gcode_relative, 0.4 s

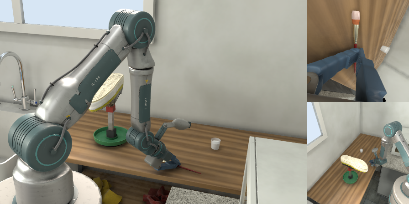R 529 -191 11, 67 -30 -68, 63 -27 73, 0. Base. Camera -499 -574 692, 84 40 -36, 44 -90 3

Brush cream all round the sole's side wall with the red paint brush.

G91 G1 X-18.4 Y10.9 Z0.6 A-0.4 B0.1 C-14.6 S0.0
